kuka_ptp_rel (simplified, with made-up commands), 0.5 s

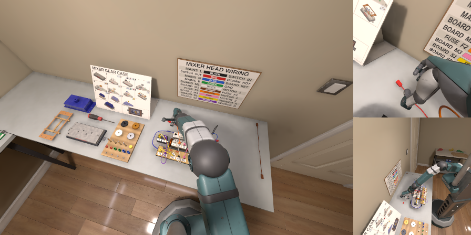R joints -93 67 72 1 28, -9 721 62, -29 10 -95, 33 95 0, 29, tips 16 15 110, 16 75 108, 6 43 74. Torso joints 738. Base. Head 82 58. Camera -50 242 855, 7 52 -85, 99 -14 0

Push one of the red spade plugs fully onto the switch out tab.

PTP_REL {A1 0.17, A2 1.03, A3 1.00, A4 -3.50, A5 4.73}
GRIP(7.1)
SET_thumb({thumb_x 1.1, thumb_y 11.5, thumb_z -0.7})
SET_index({index_x 1.6, index_y -10.9, index_z 0.3})
